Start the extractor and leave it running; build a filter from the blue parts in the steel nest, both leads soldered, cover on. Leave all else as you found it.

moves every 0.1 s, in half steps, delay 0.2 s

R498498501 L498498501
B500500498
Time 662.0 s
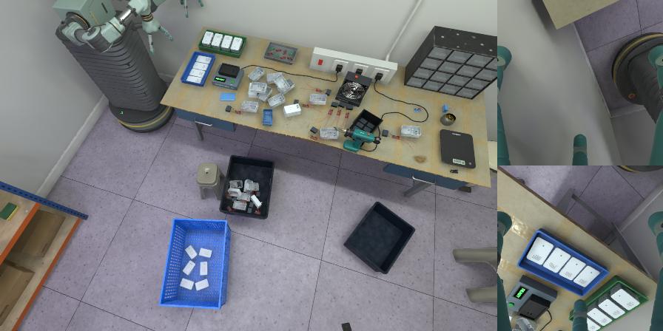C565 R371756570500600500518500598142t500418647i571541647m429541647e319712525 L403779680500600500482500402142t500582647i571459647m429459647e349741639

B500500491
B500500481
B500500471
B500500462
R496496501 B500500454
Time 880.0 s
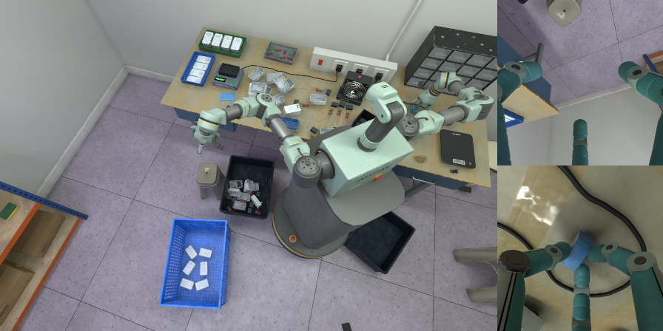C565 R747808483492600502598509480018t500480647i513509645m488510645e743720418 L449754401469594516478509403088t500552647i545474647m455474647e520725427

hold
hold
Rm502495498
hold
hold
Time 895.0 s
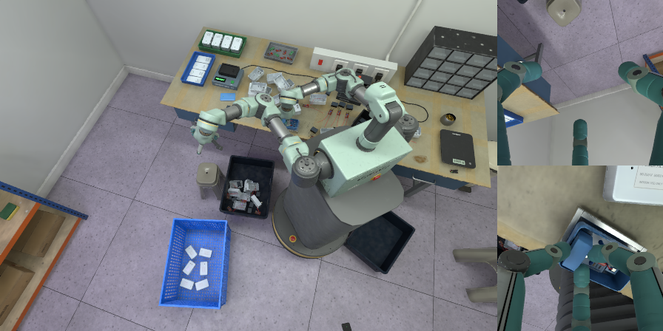C565 R553800460503599513597500478018t500480647i513509645m487509645e619734470 L448754401470594516478509403088t500552647i545474647m455474647e520725428

hold
hold
hold
hold
hold
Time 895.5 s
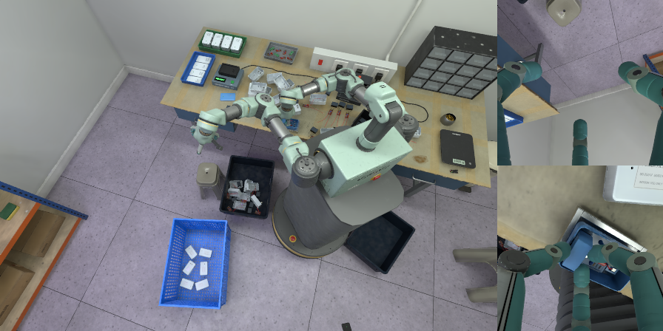C565 R553800460503599513597500478018t500480647i513509645m487509645e619734470 L448754401470594516478509403088t500552647i545474647m455474647e520725428

hold
hold
R502500499
R502502499
R502504499503500501500
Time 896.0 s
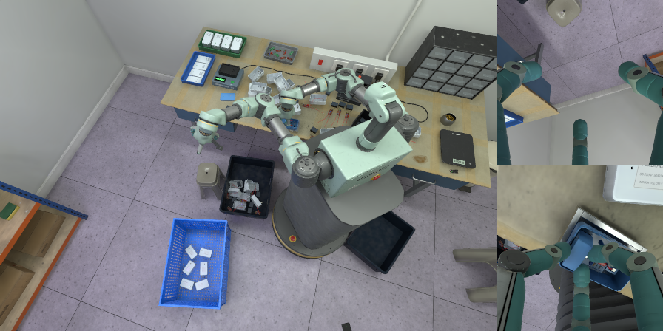C565 R553800460503599513597500478018t500480647i513509645m487509645e619734470 L448754401470594516478509403088t500552647i545474647m455474647e520725428

hold
R501500497
R500498496
hold
R500498496
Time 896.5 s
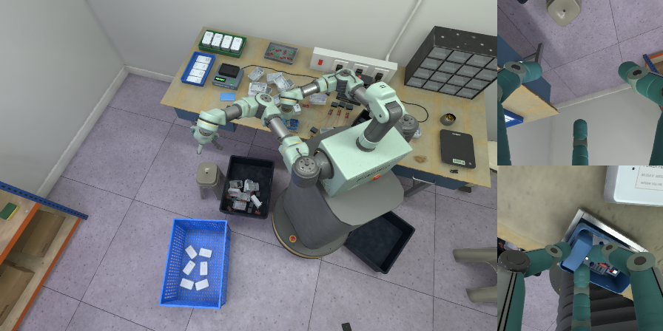C565 R552800460503599514597500478018t500481647i513509645m488510645e618734470 L448754401470594516478509403088t500552647i545474647m455474647e520725428

R500498496
R500498496496500500500
R501498497492500501500
R503498501488500502500
R503498503486502503500
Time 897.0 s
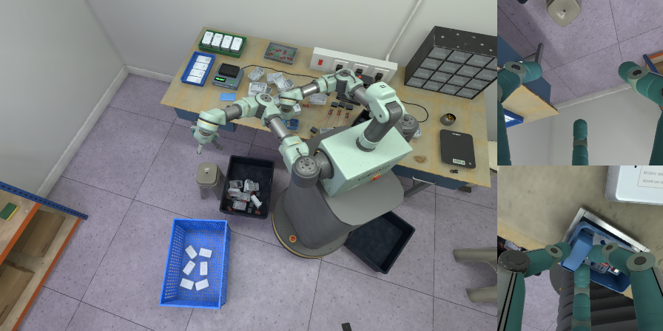C565 R552800460503599513597500478018t500481647i513509645m488510645e618734470 L448754401470594516478509403088t500552647i545474647m455474647e520725428

R503498503489502504500
R503498503491502504500
R503500501494500502500
hold
hold
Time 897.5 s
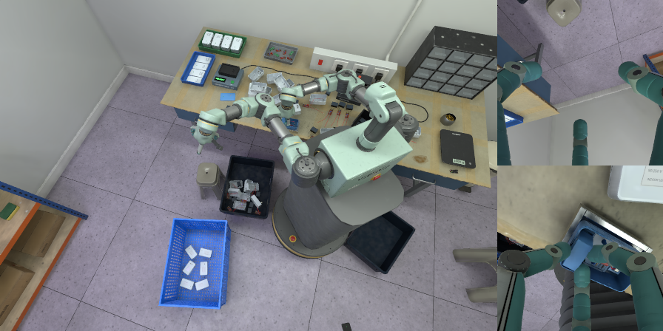C565 R552800460501600505597500477018t500481647i513509645m488510645e621736471 L448754401470594516478509403088t500552647i545474647m455474647e520725428

R504498499
hold
hold
hold
hold
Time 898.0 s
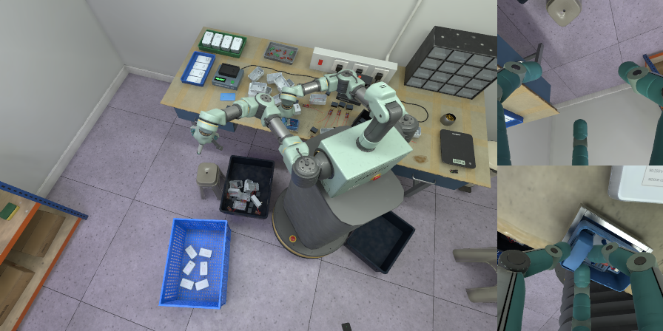C565 R552800460501600505597500477018t500481647i513510645m488510645e621736471 L448754401470594516478509403088t500552647i545474647m455474647e520725428

hold
hold
hold
hold
hold
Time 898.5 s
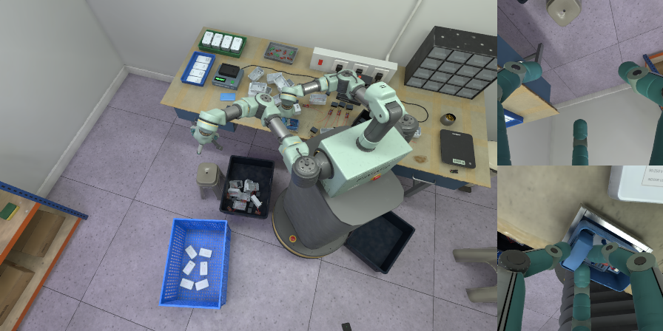C565 R552800460501600505597500477018t500481647i513510645m488510645e621736471 L448754401470594516478509403088t500552647i545474647m455474647e520725428

hold
hold
hold
hold
hold
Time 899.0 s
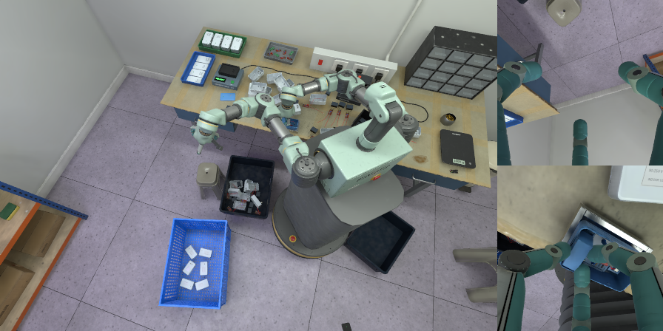C565 R552800460501600505597500477018t500481647i513510645m488510645e621736471 L448754401470594516478509403088t500552647i545474647m455474647e520725428

hold
Rm503494497
hold
hold
hold
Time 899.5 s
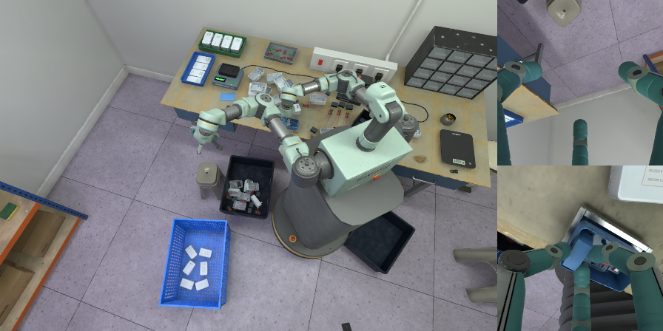C565 R552800460501600505597500477018t500481647i513509645m488509645e621736471 L448754401470594516478509403088t500552647i545474647m455474647e520725428

hold
hold
hold
hold
hold
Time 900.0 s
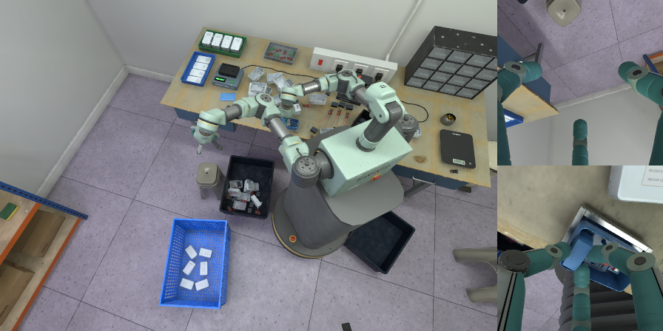C565 R552800460501600505597500477018t500481647i513509645m488509645e621736471 L448754401470594516478509403088t500552647i545474647m455474647e520725428

Rm502495498
hold
hold
hold
hold
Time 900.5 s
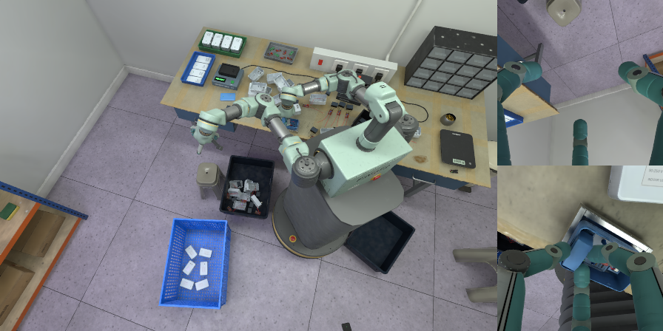C565 R552800460501600505597500477018t500481647i513509645m488509645e621736471 L448754401470594516478509403088t500552647i545474647m455474647e520725428

hold
hold
hold
hold
R502498499501500502500
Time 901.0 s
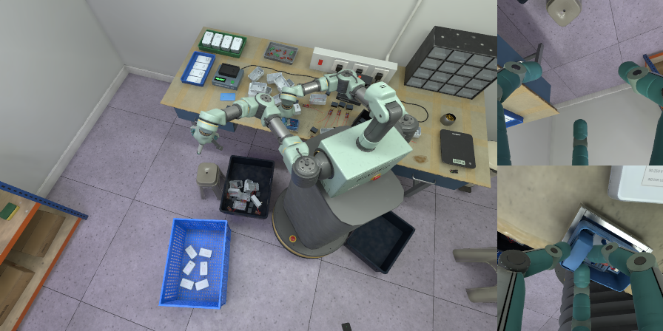C565 R552800460501600505597500477018t500481647i513509645m488510645e621736471 L448754401470594516478509403088t500552647i545474647m455474647e520725428

R504500499501500504500
R504500499501500508500m503496498
R504500499501500508500
R504500499501500508500
R504500499503500507500
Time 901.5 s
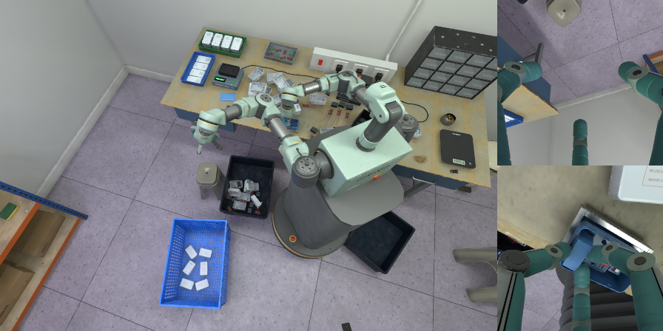C565 R552801460498600505597503477018t500481647i513509645m488510645e623737471 L448754401470594516478509403088t500552647i545474647m455474647e520725428

hold
hold
hold
hold
hold
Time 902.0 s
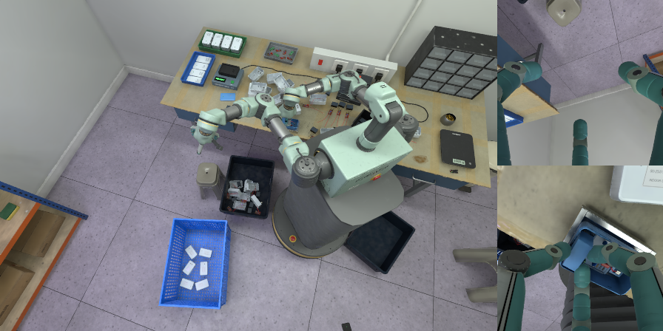C565 R552801460495600507597507477018t500481647i513510645m488510645e624738472 L448754401470594516478509403088t500552647i545474647m455474647e520725428

hold
hold
hold
hold
hold
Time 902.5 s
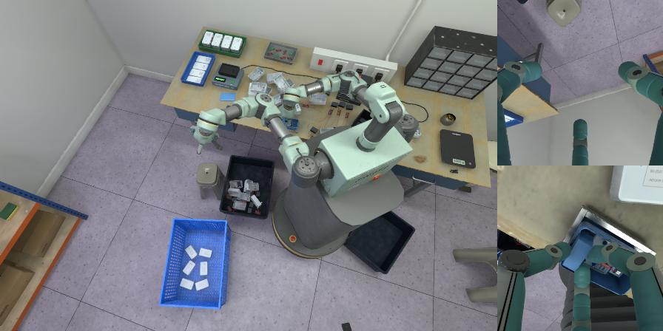C565 R552801460495600507597507477018t500481647i513510645m488510645e624738472 L448754401470594516478509403088t500552647i545474647m455474647e520725428

hold
hold
hold
hold
hold
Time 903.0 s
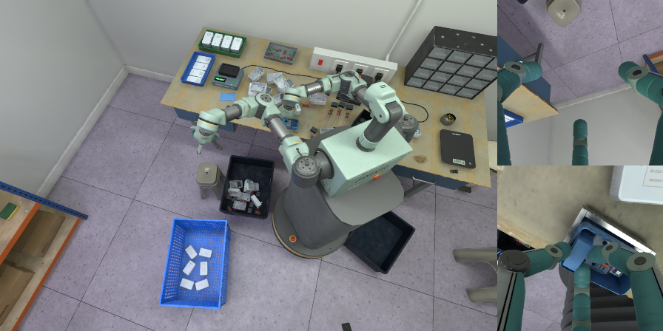C565 R552801460495600507597507477018t500481647i513510645m488510645e624738472 L448754401470594516478509403088t500552647i545474647m455474647e520725428

hold
hold
hold
hold
hold
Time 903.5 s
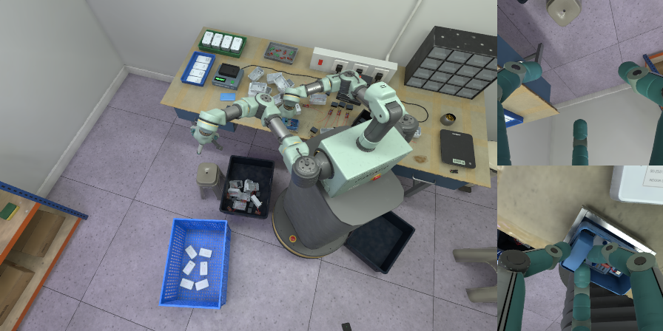C565 R552801460495600507597507477018t500481647i513510645m488510645e624738472 L448754401470594516478509403088t500552647i545474647m455474647e520725428

hold
hold
hold
hold
hold
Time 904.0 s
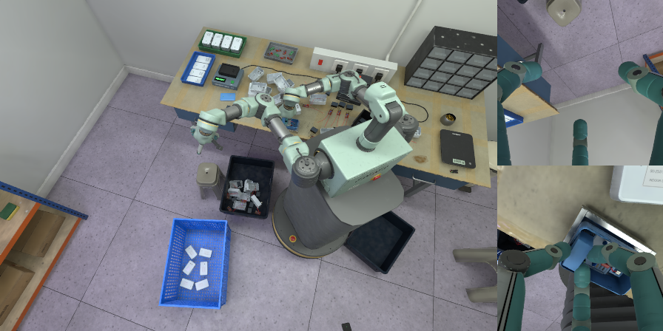C565 R552801460495600507597507477018t500481647i513510645m488510645e624738472 L448754401470594516478509403088t500552647i545474647m455474647e520725428

hold
hold
hold
hold
hold
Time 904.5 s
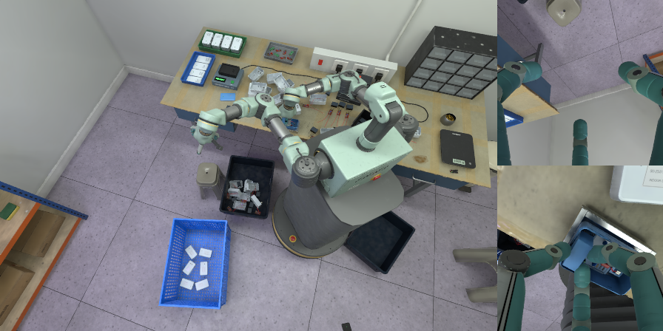C565 R552801460495600507597507477018t500481647i513510645m488510645e624738472 L448754401470594516478509403088t500552647i545474647m455474647e520725428

hold
hold
hold
hold
hold
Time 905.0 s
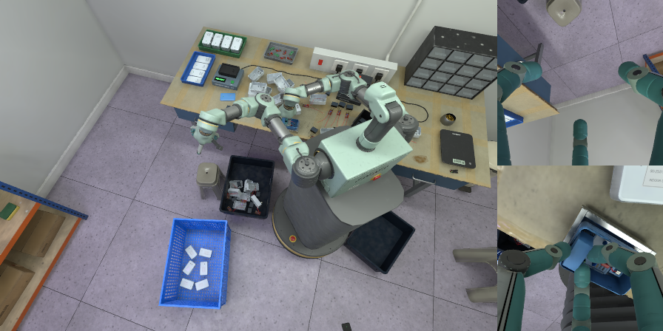C565 R552801460495600507597507477018t500481647i513510645m488510645e624738472 L448754401470594516478509403088t500552647i545474647m455474647e520725428

hold
Rt500504498i498497499m502497499
Rt500501500i499499500m501499500
Rt500499500i501500500m499500500
Rt500498500i502501500m498501500
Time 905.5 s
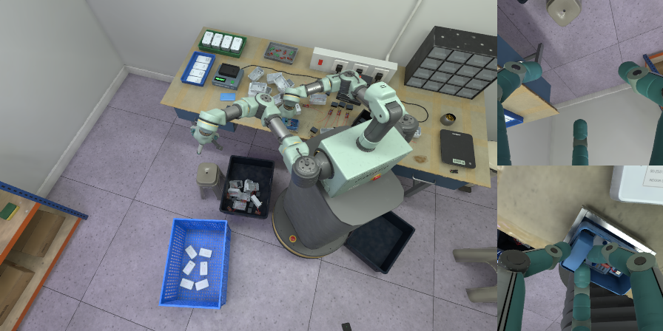C565 R552801460495600507597507477018t500480647i513510645m488510645e624738472 L448754401470594516478509403088t500552647i545474647m455474647e520725428

Rt500497500i504502500m497502500
Rt500496500i504502500m496502500
Rt500496500i504502500m496502500
Ri502501500m496502500
Rt500499500m496502501
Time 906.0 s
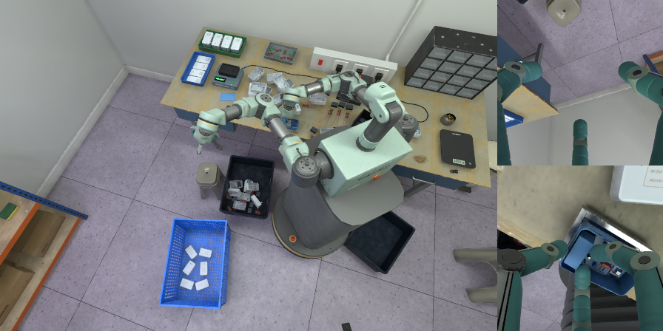C565 R552801460495600507597507477026t500475647i517512645m486512644e624738472 L448754401470594516478509403088t500552647i545474647m455474647e520725428

Rm496502501
hold
Rm496501502
hold
hold
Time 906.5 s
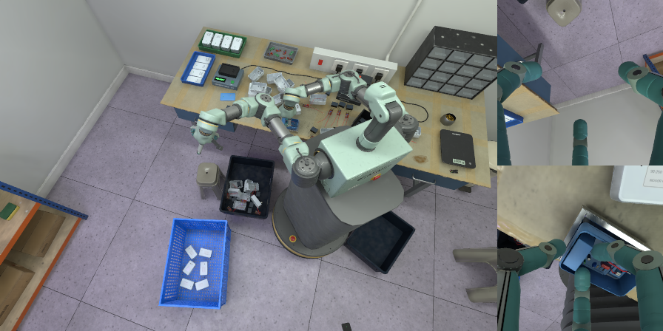C565 R552801460495600507597507477029t500474647i518512645m484513644e624738472 L448754401470594516478509403088t500552647i545474647m455474647e520725428

hold
hold
Rm496501501
hold
hold
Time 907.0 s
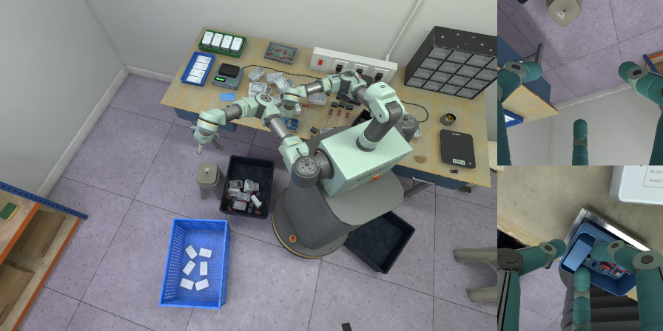C565 R552801460495600507597507477029t500474647i517512645m483512645e624738472 L448754401470594516478509403088t500552647i545474647m455474647e520725428

hold
Rm496502502
hold
hold
hold
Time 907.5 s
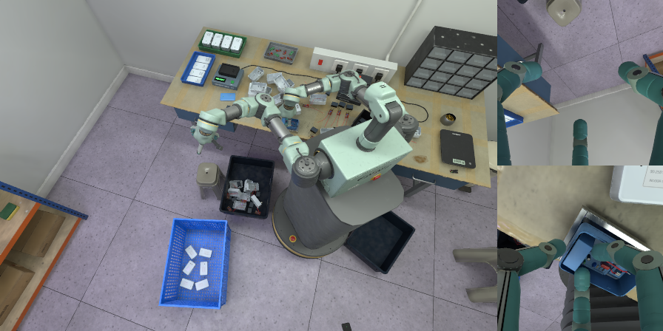C565 R552801460495600507597507477029t500474647i517512645m483512644e624738472 L448754401470594516478509403088t500552647i545474647m455474647e520725428

R504494499t500496500i505502501m491504502
R504490499t500488500i516507502m479509503
R503480497t500480499i527513501m468515501
R503472497498500501500t500475500i539519500m455520499
R506462500497500499500t500479500i547522498m448524496
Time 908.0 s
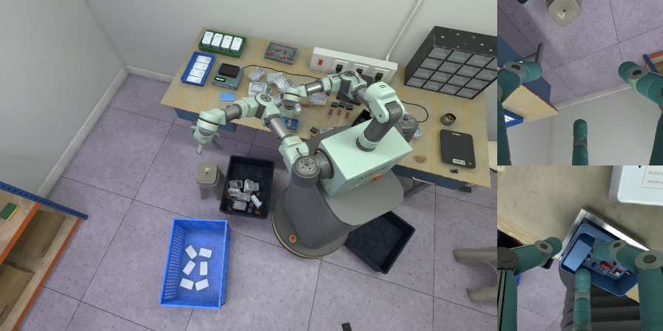C565 R553800461495600507597507477042t500463647i519516644m482517644e624737472 L448754401470594516478509403088t500552647i545474647m455474647e520725428

R513460506497500497500i525512498m471513496
R523458515494500496500i502501500m500500501
R531460520491500493500i492495502m512493503
R531466520491500493500i491495502m513494503
R528474517492500495500
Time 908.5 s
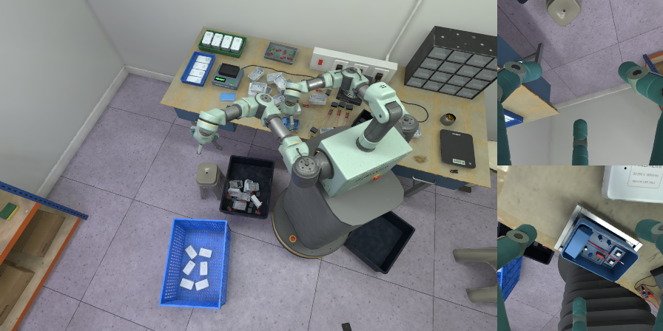C565 R555794461497600504597504477113t500442647i558533645m439534644e625733473 L448754401470594516478509403088t500552647i545474647m455474647e520725428

R519484510
hold
Rm501499500
R504496499
hold
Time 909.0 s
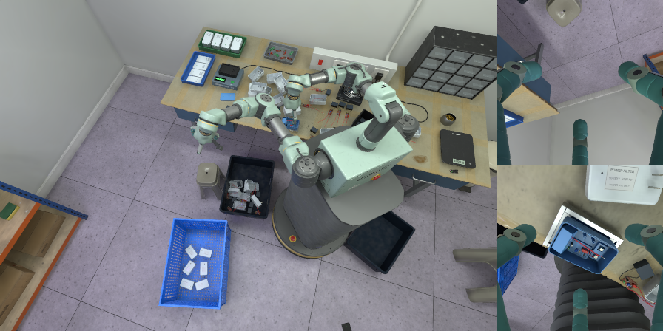C565 R559790464499600500597501477101t500442647i551529646m449530646e629730475 L448754401470594516478509403088t500552647i545474647m455474647e520725428

hold
hold
hold
hold
hold
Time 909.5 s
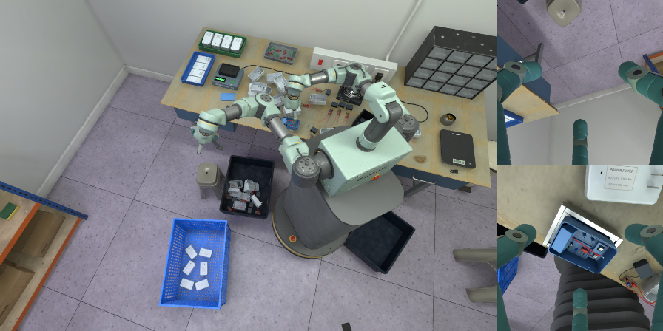C565 R559790464500600500597500477100t500442647i551529646m450529646e629730475 L448754401470594516478509403088t500552647i545474647m455474647e520725428

hold
hold
hold
hold
hold
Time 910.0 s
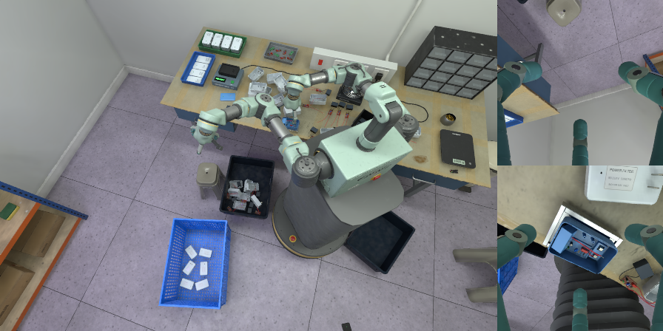C565 R559790464500600500597500477100t500442647i551529646m450529646e629730475 L448754401470594516478509403088t500552647i545474647m455474647e520725428

hold
hold
hold
hold
hold
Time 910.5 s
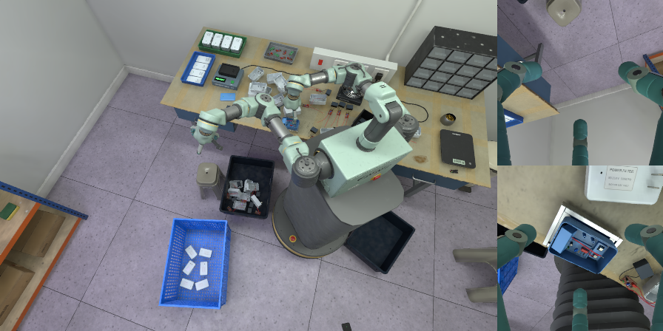C565 R559790464500600500597500477100t500442647i551529646m450529646e629730475 L448754401470594516478509403088t500552647i545474647m455474647e520725428

hold
hold
hold
hold
hold
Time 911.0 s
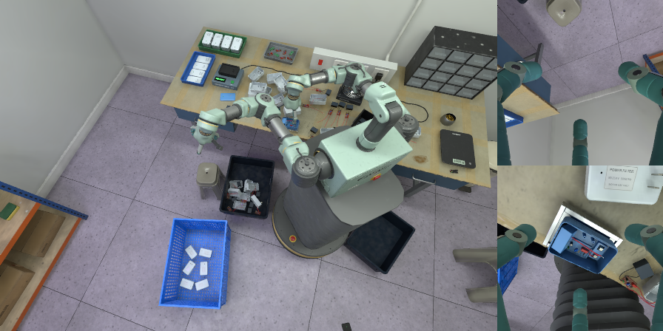C565 R559790464500600500597500477100t500442647i551529646m450529646e629730475 L448754401470594516478509403088t500552647i545474647m455474647e520725428

hold
hold
hold
hold
hold
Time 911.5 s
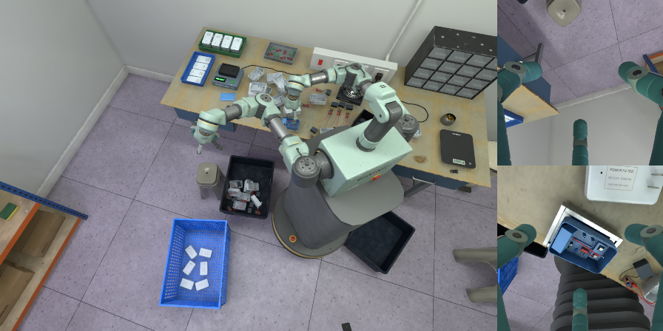C565 R559790464500600500597500477100t500442647i551529646m450529646e629730475 L448754401470594516478509403088t500552647i545474647m455474647e520725428

hold
hold
hold
hold
hold
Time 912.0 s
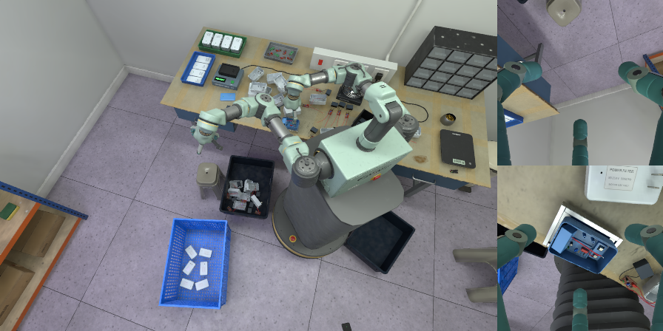C565 R559790464500600500597500477100t500442647i551529646m450529646e629730475 L448754401470594516478509403088t500552647i545474647m455474647e520725428

hold
hold
hold
hold
hold
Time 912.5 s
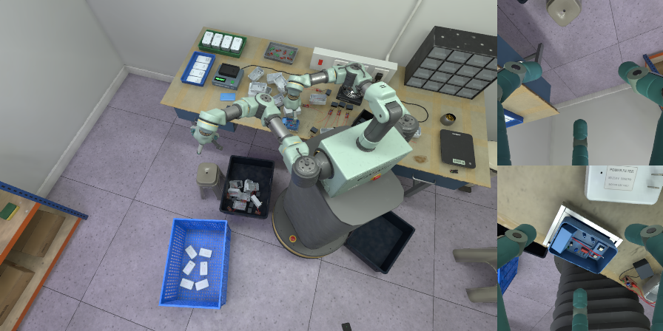C565 R559790464500600500597500477100t500442647i551529646m450529646e629730475 L448754401470594516478509403088t500552647i545474647m455474647e520725428

hold
hold
hold
hold
hold
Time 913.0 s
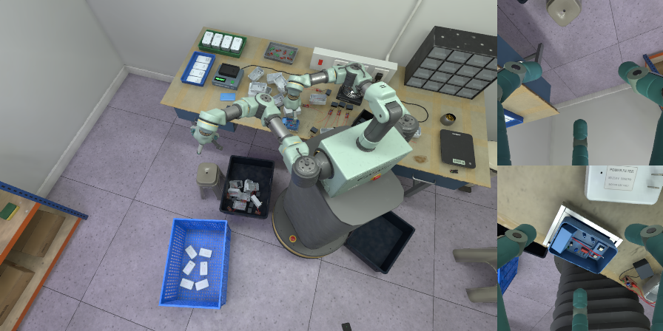C565 R559790464500600500597500477100t500442647i551529646m450529646e629730475 L448754401470594516478509403088t500552647i545474647m455474647e520725428

hold
hold
hold
hold
hold
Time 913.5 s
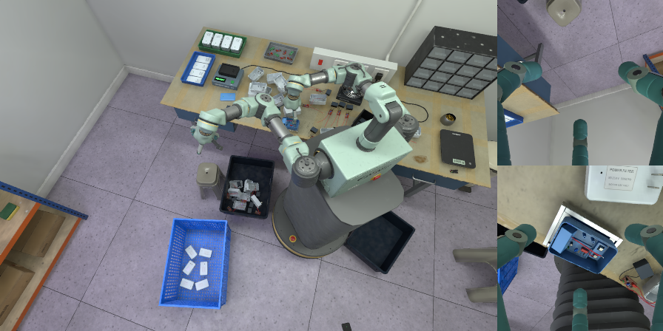C565 R559790464500600500597500477100t500442647i551529646m450529646e629730475 L448754401470594516478509403088t500552647i545474647m455474647e520725428

hold
hold
hold
hold
hold
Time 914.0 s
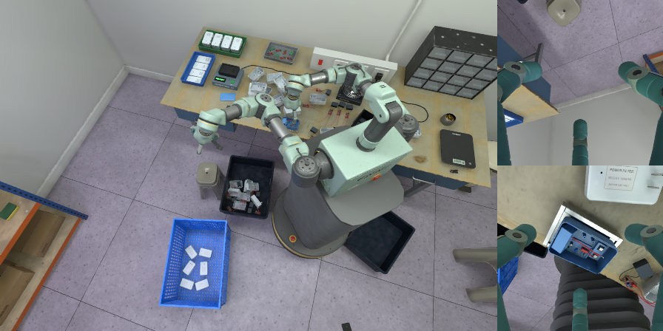C565 R559790464500600500597500477100t500442647i551529646m450529646e629730475 L448754401470594516478509403088t500552647i545474647m455474647e520725428

hold
hold
hold
hold
hold
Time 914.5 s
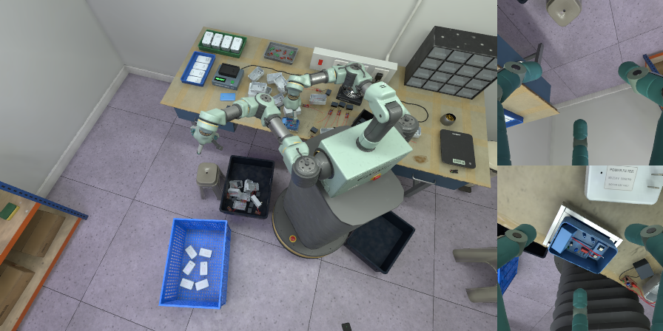C565 R559790464500600500597500477100t500442647i551529646m450529646e629730475 L448754401470594516478509403088t500552647i545474647m455474647e520725428

hold
hold
hold
hold
hold
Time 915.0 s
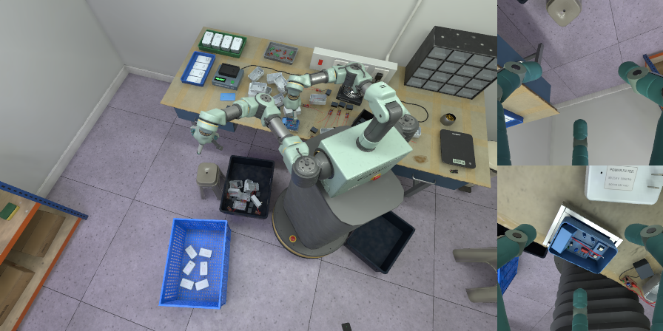C565 R559790464500600500597500477100t500442647i551529646m450529646e629730475 L448754401470594516478509403088t500552647i545474647m455474647e520725428

hold
hold
hold
hold
hold
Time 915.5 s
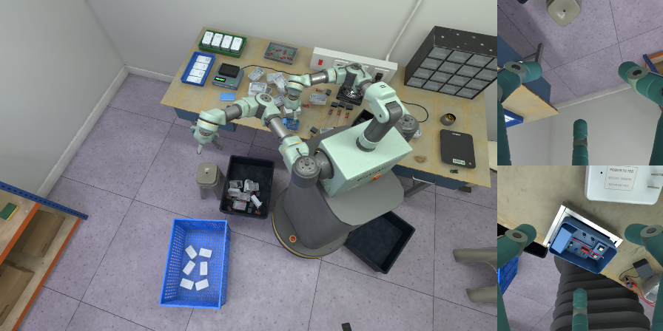C565 R559790464500600500597500477100t500442647i551529646m450529646e629730475 L448754401470594516478509403088t500552647i545474647m455474647e520725428

hold
hold
hold
hold
hold
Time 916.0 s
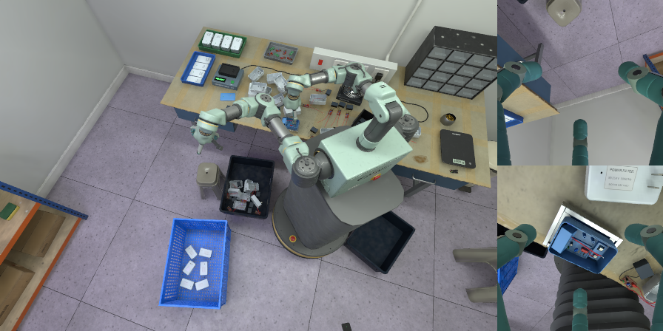C565 R559790464500600500597500477100t500442647i551529646m450529646e629730475 L448754401470594516478509403088t500552647i545474647m455474647e520725428

hold
hold
hold
hold
hold
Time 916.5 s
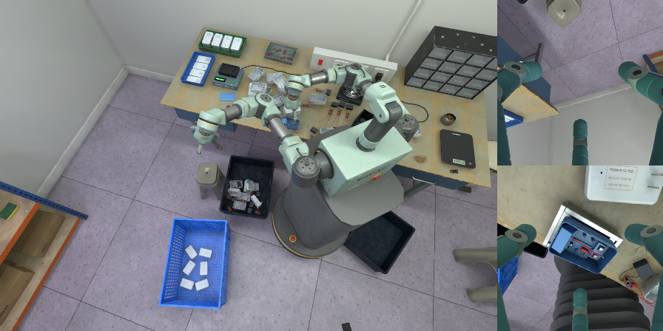C565 R559790464500600500597500477100t500442647i551529646m450529646e629730475 L448754401470594516478509403088t500552647i545474647m455474647e520725428

hold
hold
hold
hold
hold
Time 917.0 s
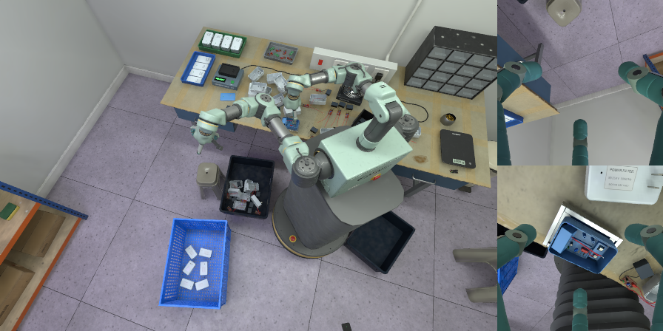C565 R559790464500600500597500477100t500442647i551529646m450529646e629730475 L448754401470594516478509403088t500552647i545474647m455474647e520725428

hold
hold
hold
hold
hold
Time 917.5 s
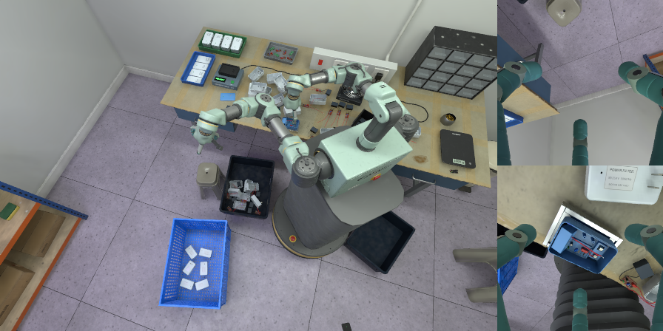C565 R559790464500600500597500477100t500442647i551529646m450529646e629730475 L448754401470594516478509403088t500552647i545474647m455474647e520725428

hold
hold
hold
hold
hold
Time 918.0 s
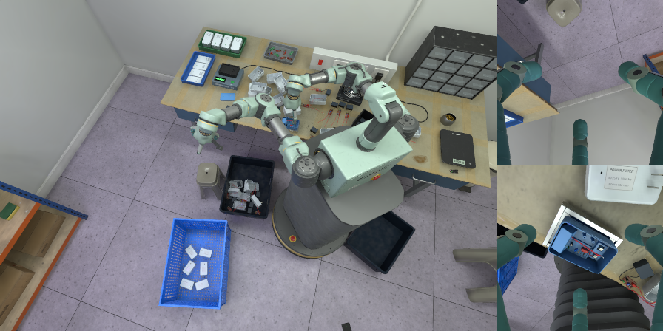C565 R559790464500600500597500477100t500442647i551529646m450529646e629730475 L448754401470594516478509403088t500552647i545474647m455474647e520725428

hold
hold
hold
hold
hold
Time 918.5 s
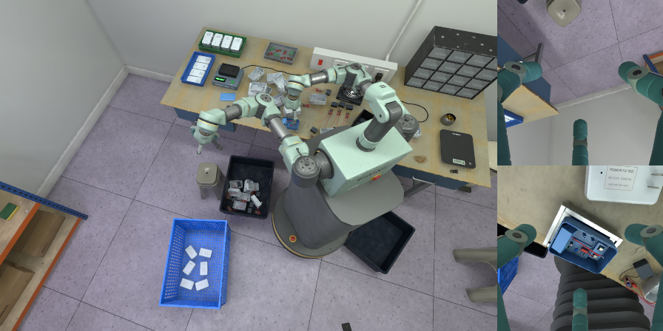C565 R559790464500600500597500477100t500442647i551529646m450529646e629730475 L448754401470594516478509403088t500552647i545474647m455474647e520725428

hold
hold
hold
hold
hold
